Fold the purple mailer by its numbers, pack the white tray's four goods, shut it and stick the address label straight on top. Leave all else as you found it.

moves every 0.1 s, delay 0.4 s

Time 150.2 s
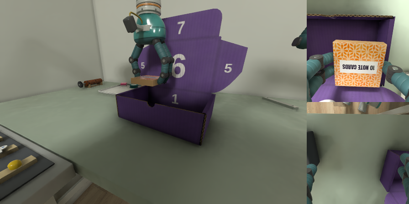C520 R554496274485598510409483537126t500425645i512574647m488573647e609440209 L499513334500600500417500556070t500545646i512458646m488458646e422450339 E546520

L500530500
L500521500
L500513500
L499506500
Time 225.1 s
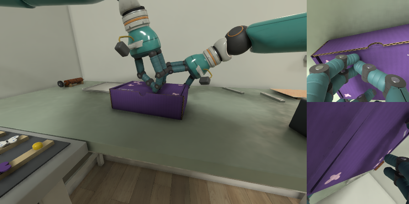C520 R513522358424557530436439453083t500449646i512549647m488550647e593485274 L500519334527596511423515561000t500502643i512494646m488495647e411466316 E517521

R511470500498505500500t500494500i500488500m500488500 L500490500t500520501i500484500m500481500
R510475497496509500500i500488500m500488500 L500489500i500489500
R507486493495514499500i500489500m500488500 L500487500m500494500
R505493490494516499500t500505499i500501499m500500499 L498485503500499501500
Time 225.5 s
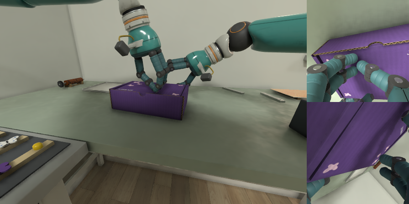C520 R514518358424557530436439453065t500458646i512540647m488541647e592489274 L500519334527596511423515561004t500511645i512489646m488490647e411466316 E517521

R504494490494517499500t500501500i500501500m500501500 L495485505t500499500
R504495490494517499500t500508500i500497500m500496500 L492488508499498502500t500499500
R504494490494516499500t500512500m500495500 L488491512499496503500
R504495490494516499500t500512500m500495500 L487493514499495503500
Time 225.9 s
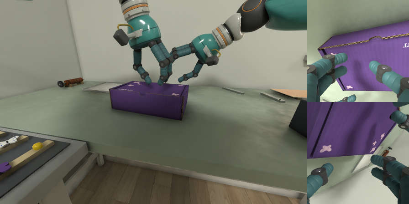C520 R518509356430560539429437468059t500452646i512527647m488528647e599482271 L500513334527596511422515561034t500527645i512476647m488475647e411464316 E517521

R504495490493517499500t500512500i500498500 L486494515499495503500
R504495490493517499500t500502500m500498500 L486494514499496503500
R504495491494516499500t500505499i500495499m500494499 L486495514499496503500
R503495491494516499500t500505500i500499500m500499500 L487495515499496503500
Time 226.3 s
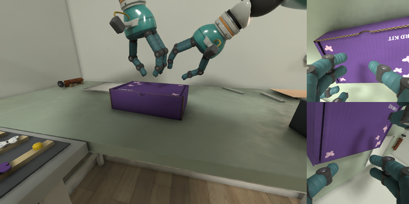C520 R520506352442565550423437492046t500463646i512525647m488526647e605474268 L496508338523597511419513558034t500526645i512475647m488475647e410461316 E517521

R503495490493517500500i500501500m500501500 L487495515499495503500
R504494490494517500500t500501500i500501500m500502500 L486495514500495503500
R504494491494517499500t500502500i500501500 L486495514500496503500
R504494491494516498500 L486495514499496503500
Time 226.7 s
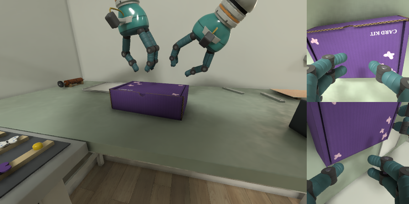C520 R522505348455570556423438515037t500469645i512523646m488523647e606468268 L491506344519598511416510553034t500526645i512475647m488475647e409459315 E517521

R504495491493516499500e493486505 L486495514499495503500
R504495491494517499500 L487495514499495502500
R504494491494517499500 L487495514499496502500e501494500
R504495491494516499500 L488495513500496503500
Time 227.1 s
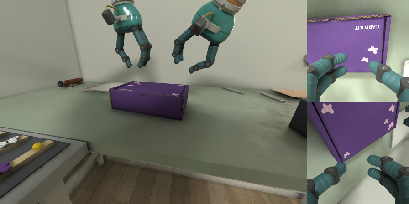C520 R524502343472576559431442542033t500474645i512523646m488523647e604464269 L484503351513599511411507546034t500526645i512475647m488475647e409458315 E517521

R505495491493516498500 L489496511500496503500
R505494491494516498500 L491496510499497502500
R504494491494517499500 L492497509499498502500
R504494492494517499500 L494498507500498502500
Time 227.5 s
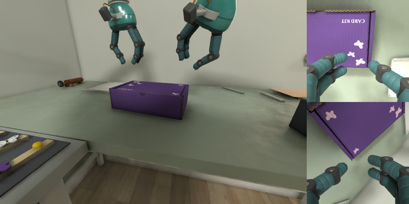C520 R526499339487582556444447564032t500475645i512524646m488524646e601459272 L477501358509599510408504539034t500526645i512475647m488475647e409456315 E517521

R504495492494516499500e488484504 L495498505500498501500
R504496493495513499500e489484503 L496499504
R503496495496511499500
R502499496497507499500 L499500502500499501500
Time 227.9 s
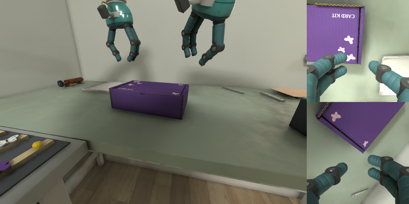C520 R529497335502587550461455581032t500475645i512524646m488524646e596455275 L473499362505599509406501535034t500526645i512475647m488475647e410455315 E517521

R501497498498504500500 L499498502
R501499499499502500500
L499500500
hold
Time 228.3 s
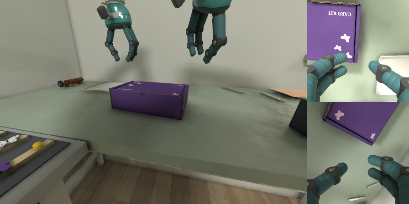C520 R531495332512590542477462589032t500475645i512524646m488524646e591450276 L472499363504599509406501534034t500526645i512475647m488475647e410455315 E517521

hold
hold
L499500500
L497500500 B499500498
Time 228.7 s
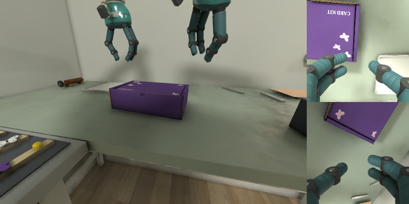C520 R531495332513591540479463590032t500475645i512524646m488524646e590449277 L472498364503599509406500533034t500526645i512475647m488475647e411454315 E517521

L495500501500499500500 B499500495
L493500501 B498499493
L491500501500498500500 B498499492
L489500501500498500500 B497499491
L486500502500497500500 B496499489
L484500502500497500500 B496499486
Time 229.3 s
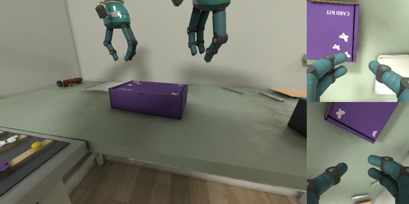C520 R531495332513591540479463590032t500475645i512524646m488524646e590449277 L470498364503599510406500533034t500526645i512475647m488475647e410454315 E517521

L483500501500497500500 B496499485
L482500502500497500500 B495498484
L480500502500496500500 B494498482
L479500501500496500500 B494498481
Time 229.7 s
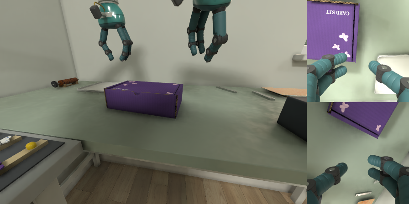C520 R531495332513591540479463590032t500475645i512524646m488524646e590449276 L465499364503599510404500530034t500526645i512475647m488475647e406454313 E517521

L477500500500496500500 B494498480
L476500501500496500500 B494498479
L475500501500496500500 B494498478
L474500500500495500500 B493498477
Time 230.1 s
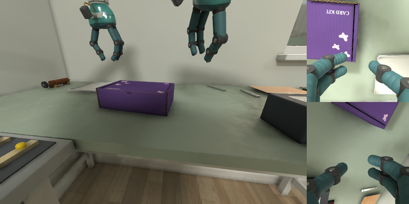C520 R531495332513591540479463590032t500475645i512524646m488524646e590449276 L457499365503599510403500525034t500526645i512475647m488475647e401454310 E517521

L474500499500495500500e487494487 B493498477
L473500498500495500500 B493498476
L473500498500495500500 B493498476
L474501498500496500500 B493498476
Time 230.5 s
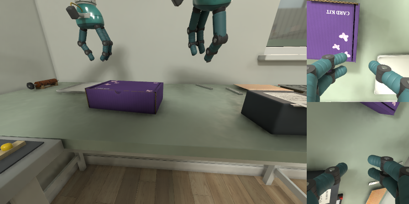C520 R531495332513591540479463590032t500475645i512524646m488524646e590449276 L447499366502599510402500519034t500526645i512475647m488475647e395454306 E517521

L474500498500496500500 B493498477
L474500497500495500500 B493498477
L474500496500495500500 B493498477
L475500496500496500500 B493498478
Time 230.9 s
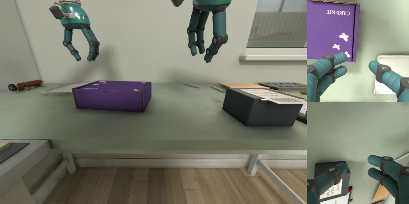C520 R531495332513591540479463590032t500475645i512524646m488524646e590449276 L435499365502599510401500511034t500526645i512475647m488475647e389452301 E517521

L477500496500496501500 B493498479
L478500496500496501500 B494498480
L479500496500496500500 B495499481
L480500496500496500500 B495499482
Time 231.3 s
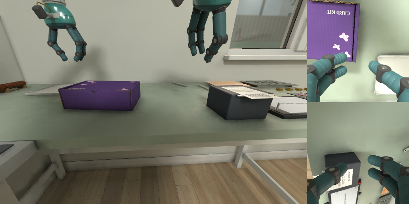C520 R531495332513591540479463590032t500475645i512524646m488524646e591449275 L425499364501599510400501505034t500526645i512475647m488475647e384451296 E517521

L481500496500497500500 B495498483
L484500496500497500500 B495498485
L486500496500497500500 B496499487
L487500497500498500500 B496499488
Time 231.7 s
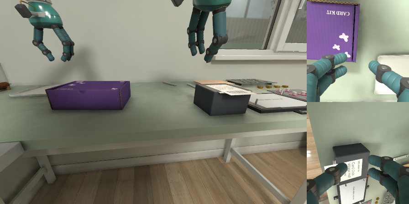C520 R531495332513590540479463590032t500475645i512524646m488524646e590449277 L413499362500599510400500498034t500526645i512475647m488475647e379449290 E517521

L488500497500498500500 B497499490
L491500497500498500500 B498499492
L493500498 B498500493
L495501499500499500500 B498500495
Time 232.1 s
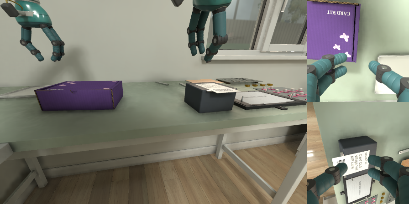C520 R531495332513590540479463590032t500475645i512524646m488524646e590449277 L406499360499599510400500493034t500526645i512475647m488475647e377448286 E517521

hold
hold
hold
E501500
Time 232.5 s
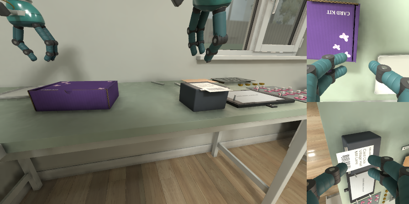C520 R531495332513591540479463590032t500475645i512524646m488524646e590449277 L402498359499599510400500491034t500526645i512475647m488475647e375447284 E517521

L500500500 E513499
E535497
E553495
E555495
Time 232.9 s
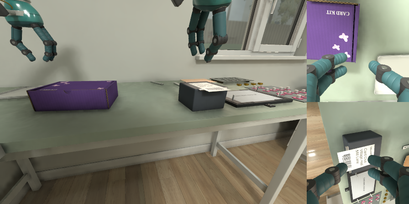C520 R531495332513591540479463590032t500475645i512524646m488524646e590449276 L401499359499599510401500490034t500526645i512475647m488475647e375447283 E517521

E538496
hold
hold
hold
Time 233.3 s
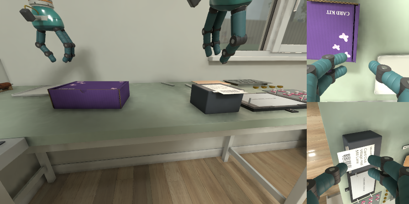C519 R543495327518591539490463592032t500475645i512524646m488524646e596450266 L417499369500599511400500502034t500526645i512475647m488475647e383447297 E524520

hold
hold
hold
R504502493503499501500
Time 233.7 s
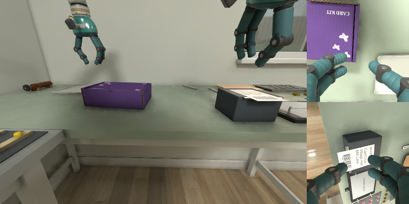C519 R555496321523591536502463593032t500475645i512524646m488524646e600450253 L436499379502599510401500515034t500526645i512475647m488475647e393447312 E531519

R510504485506498502500
R516506475510497504500
R520509468513497506500
R523511464515496507500
R523514465516495506500
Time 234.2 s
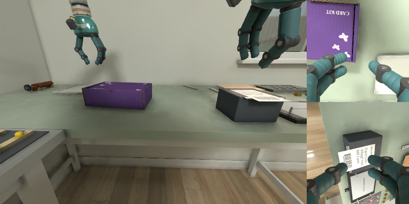C519 R557496318522590539501460592032t500475645i512524646m488524646e602450251 L437499379502599510401500515034t500526645i512475647m488475647e393447312 E531519

R519523475515496506500
R513532488514496506500
R507534501511496504500e508524474
R502530508507497503500
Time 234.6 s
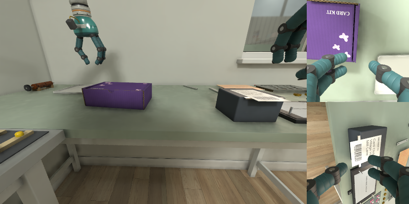C519 R566500305512581558501442581032t500475645i512524646m488524646e617456231 L437499379502599510401500515034t500526645i512475647m488475647e393447312 E531519

R500521508504499502500
R500512504502500501500
R500505502501500500500
hold
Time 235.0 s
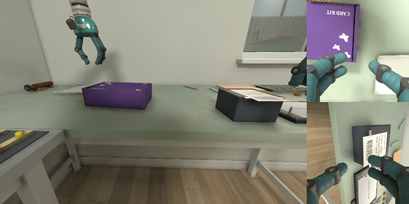C519 R570513301503569573501427569032t500475645i512524646m488524646e626466212 L437499379502599510401500515034t500526645i512475647m488475647e393447312 E531519

hold
hold
hold
hold
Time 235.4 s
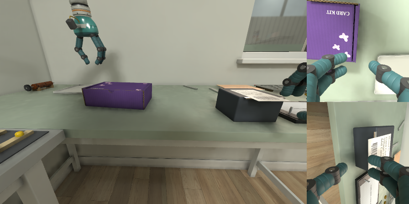C519 R570518303501566575501425566032t500475645i512524646m488524646e626472211 L437499379502599510401500515034t500526645i512475647m488475647e393447312 E531519

R501499499
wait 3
R500502507
R500503514
R500504519
R500504520
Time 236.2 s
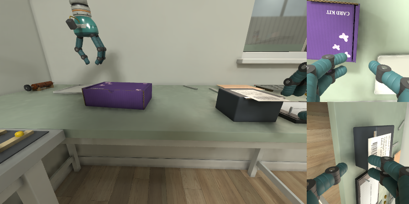C519 R571517303502567575501425567032t500475645i512524646m488524646e626472211 L437499379502599510401500515034t500526645i512475647m488475647e393447312 E531519

R500502519
R500501516
R500500511
R500500506
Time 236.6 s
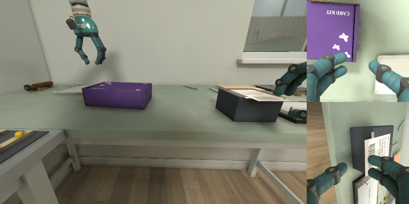C519 R571518308502567575501425567032t500475645i512524646m488524646e625473215 L437499379502599510401500515034t500526645i512475647m488475647e393447312 E531519

hold
hold
hold
Rt500505500i500496500m500495500
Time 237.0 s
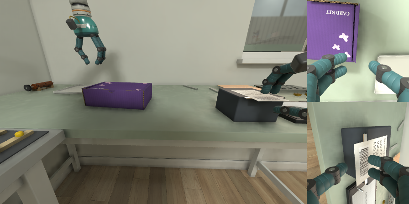C519 R571519315502567575501425567032t500475645i512524646m488524646e623475220 L437499379502599510401500515034t500526645i512475647m488475647e393447312 E531519

hold
Rt500505500i500496500m500495500
Rt500505500i500496500m500495500
Rt500505500i500496500m500495500
Rt500505500i500496500m500495500
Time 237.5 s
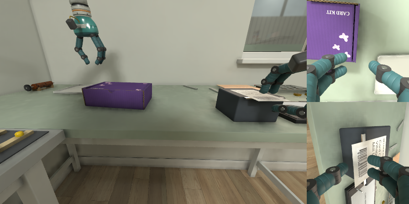C519 R571519316502567575501425567027t500477645i512522646m488521647e623475220 L437499379502599510401500515034t500526645i512475647m488475647e393447312 E531519

Rt500505500i500496500m500495500
Rt500505500i500496500m500495500
Rt500505500i500496500m500495500
Rt500505500i500496500m500495500
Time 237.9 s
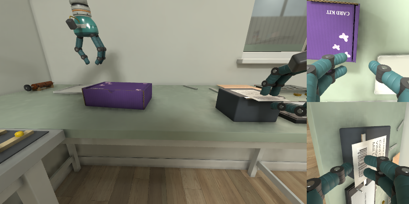C519 R571519316502567575501425567016t500483645i512517646m488516647e623475220 L437499379502599510401500515034t500526645i512475647m488475647e393447312 E531519

Rt500505500i500496500m500495500
Rt500505500i500496500m500500499
Rt500501499i500495500m500500499
Rt500503499i500499500m500496499
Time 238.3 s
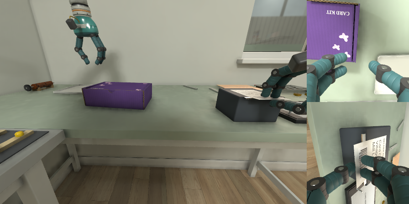C519 R571519316502567575501425567005t500489646i512513646m488510647e623475220 L437499379502599510401500515034t500526645i512475647m488475647e393447312 E531519

Rt500507497i500496498m500492498
R500501501t500512495i500494497m500490497
R500499502t500513494i500493497m500490496
R500496503i500493497
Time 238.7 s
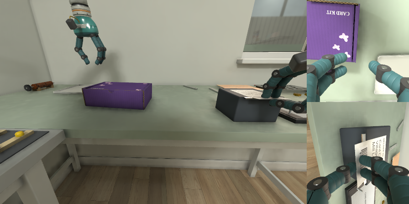C519 R571519316502566575501425566003t500490646i512510647m488511647e623475220 L437499379502599510401500515034t500526645i512475647m488475647e393447312 E531519

R500491506t500510495m500490496
R500485510i500493497m500490496e498489507
R500480512t500507497i500493497e497485509
R500476513i500493497e497484509
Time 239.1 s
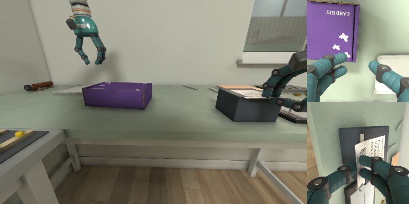C519 R571518316502566575501425566000t500493645i512509646m488509647e623475220 L437499379502599510401500515034t500526645i512475647m488475647e393447312 E531519

R500475514
R500474515
R500474514
R500473513
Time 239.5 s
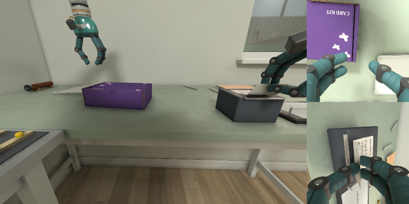C519 R571511320502567575501425567000t500495644i512508646m488507647e622470222 L437500379502599510401500515034t500526645i512475647m488475647e393447312 E531519

R500472510
R500471506
R500477502
R500490500
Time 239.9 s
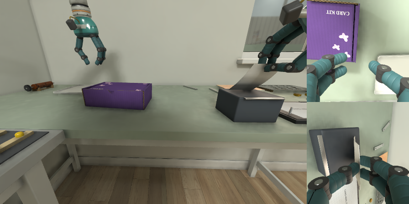C519 R571500326501567575501425567000t500495644i512508646m488507646e620465227 L437500379502599510401500515034t500526645i512475647m488475647e393447312 E531519

hold
hold
R492500503502500500500e497497505
R482501507503501500500
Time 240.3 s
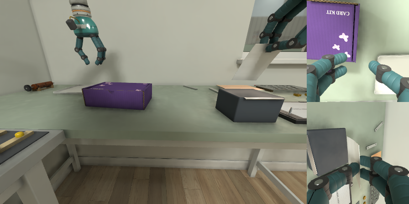C519 R571489328501567575501425567000t500495644i512508646m488507646e619459229 L437500379502599510401500515034t500526645i512475647m488475647e393447312 E531519

R470502511503502500500
R462503515504502500500
R457503517506502499500
R454503518507503499500i500492496
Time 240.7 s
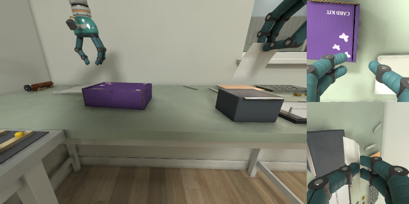C519 R568489329502565576502424565000t500495644i512508646m488507646e619458230 L437499379502599510401500515034t500526645i512475647m488475647e393447312 E531519

R452503518506503499500e465505538
R452503518506503500500e463504535
R452503518506503500500e461506532
R452503518506502499500e457507530
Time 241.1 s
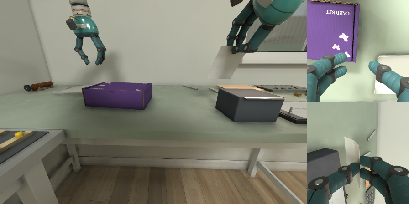C519 R551490336505560580503420560000t500495644i512508646m488507646e610461243 L437499379502599510401500515034t500526645i512475647m488475647e393447312 E531519

R453502518507502499500e456506526
R453503518507503500500e454505523
R452504518506503500500e451505520
R452503518506502499500e449505517
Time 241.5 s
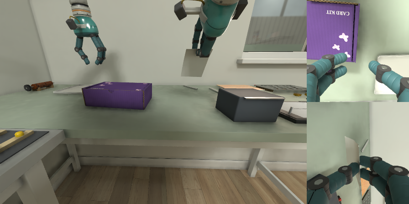C519 R530491345509553585505415552000t500495644i512508646m488507646e594464259 L437499379502599510401500515034t500526645i512475647m488475647e393447312 E531519

R453503517506502499500e448505513
R452504516505502500500e446506509
R451506514504501500500t500506498m500491496e445505505
R451508512503501500500e445505500
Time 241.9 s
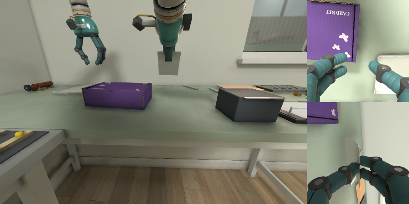C519 R509492353513544589507410544000t500495644i512508646m488507646e573466270 L437499379502599510401500515034t500526645i512475647m488475647e393447312 E531519

R452508510e445505496
R454508508e446505492
R462508506e454504490
R471506505
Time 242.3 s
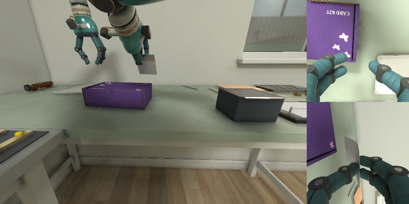C519 R488495360516538591507408537000t500495644i512508646m488507646e549468274 L437499379502599510401500515034t500526645i512475647m488475647e393447312 E531519

R482504503 L500500500
R490502501
hold
hold
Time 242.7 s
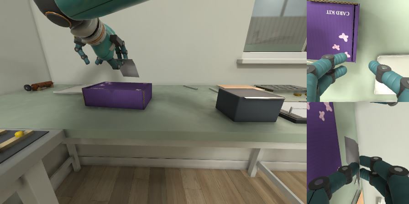C519 R471498363516538591507407537000t500495645i512508646m488507646e525470271 L437499379502599510401500515034t500526645i512475647m488475647e393447312 E531519

hold
R500506499500499499500 L505502500
R500512497500498498500 L512504499
R500514496500498498500 L519507499
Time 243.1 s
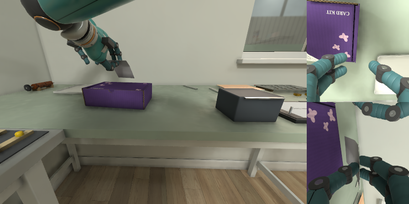C519 R465499364516538591507407537000t500495645i512508646m488507646e518471269 L437499379502599510401500515034t500526645i512475647m488475647e393447312 E531519

R500514496499498499500 L524508498500501500500
R499514495 L530511498
R499513495 L534512498500501500500
R499513495 L536513498
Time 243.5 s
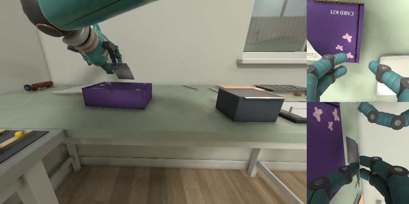C519 R466502363515537592505407537000t500495645i512508646m488507646e519472269 L440500379502599510401500515034t500526645i512475647m488475647e394448313 E531519

R499513495 L535514498500501500500
R499512494 L527518498
R499512495 L518521498
R499512496 L510520498
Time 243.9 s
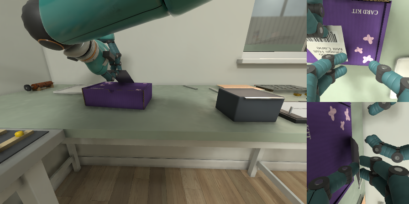C519 R465508361514538592504407538000t500495645i512508646m488507646e520476269 L454505378502599510401500516034t500526645i512475647m488475647e399451318 E531519

R499511497 L506517499
R499509498 L502513499
R500507499e499500499 L500511500
R500503499 L500509500
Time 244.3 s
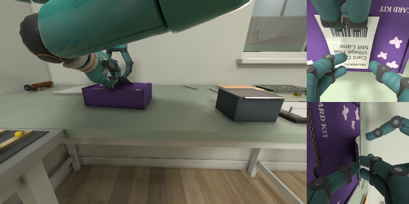C519 R465514359514538591504407538000t500495645i512508646m488507646e521479269 L464514377502599510401500517034t500526645i512475647m488475647e405456323 E531519

L500509500
L499510500
L499510500
Li500497502
